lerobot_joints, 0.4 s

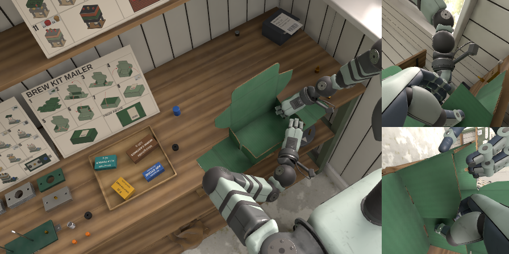R joints 115 18 -3 97 -41 -4 -114, 534 -167 885, 50 4 -87, -6 100 1, 0, tips 13 37 102, 17 46 105, 3 45 104, -10 45 102. L joints 72 5 41 101 -71 41 -126, 430 -143 922, 55 -56 -62, -42 46 -78, 36, tips 12 -15 105, 18 -63 105, 3 -63 105, -10 -64 102. Torso joints 772. Base. Camera 4 366 2030, 50 -15 -85, -48 -87 -13
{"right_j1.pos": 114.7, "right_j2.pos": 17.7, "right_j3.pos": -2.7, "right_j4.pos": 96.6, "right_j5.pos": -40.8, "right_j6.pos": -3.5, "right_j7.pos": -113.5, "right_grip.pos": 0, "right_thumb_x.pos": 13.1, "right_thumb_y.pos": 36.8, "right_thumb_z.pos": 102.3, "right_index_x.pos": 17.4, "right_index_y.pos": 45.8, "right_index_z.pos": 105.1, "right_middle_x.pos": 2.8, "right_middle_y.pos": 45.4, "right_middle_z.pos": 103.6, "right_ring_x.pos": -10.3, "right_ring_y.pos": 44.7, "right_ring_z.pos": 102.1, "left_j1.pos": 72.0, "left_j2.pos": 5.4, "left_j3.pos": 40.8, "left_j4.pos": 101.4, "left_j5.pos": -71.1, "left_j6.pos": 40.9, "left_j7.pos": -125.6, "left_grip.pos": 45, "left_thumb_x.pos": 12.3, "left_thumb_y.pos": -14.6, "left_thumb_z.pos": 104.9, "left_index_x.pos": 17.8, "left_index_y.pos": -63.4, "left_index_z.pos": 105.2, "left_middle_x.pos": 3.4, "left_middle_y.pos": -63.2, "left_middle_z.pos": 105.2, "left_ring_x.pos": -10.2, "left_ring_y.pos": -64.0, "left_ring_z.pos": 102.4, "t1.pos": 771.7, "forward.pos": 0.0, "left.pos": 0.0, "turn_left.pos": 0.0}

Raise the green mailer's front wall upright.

{"right_j1.pos": 113.3, "right_j2.pos": 18.4, "right_j3.pos": -3.2, "right_j4.pos": 99.1, "right_j5.pos": -43.1, "right_j6.pos": 2.2, "right_j7.pos": -120.4, "right_grip.pos": 0, "right_thumb_x.pos": 20.1, "right_thumb_y.pos": 64.8, "right_thumb_z.pos": 84.3, "right_index_x.pos": 15.4, "right_index_y.pos": 20.8, "right_index_z.pos": 90.1, "right_middle_x.pos": 3.8, "right_middle_y.pos": 40.4, "right_middle_z.pos": 101.6, "right_ring_x.pos": -10.6, "right_ring_y.pos": 42.8, "right_ring_z.pos": 101.5, "left_j1.pos": 72.1, "left_j2.pos": 5.3, "left_j3.pos": 40.9, "left_j4.pos": 100.9, "left_j5.pos": -70.9, "left_j6.pos": 40.7, "left_j7.pos": -125.2, "left_grip.pos": 25, "left_thumb_x.pos": 9.2, "left_thumb_y.pos": -22.8, "left_thumb_z.pos": 103.0, "left_index_x.pos": 17.9, "left_index_y.pos": -63.6, "left_index_z.pos": 105.3, "left_middle_x.pos": 3.4, "left_middle_y.pos": -63.4, "left_middle_z.pos": 105.2, "left_ring_x.pos": -10.3, "left_ring_y.pos": -63.7, "left_ring_z.pos": 102.3, "t1.pos": 771.3, "forward.pos": 0.0, "left.pos": 0.1, "turn_left.pos": 0.0}
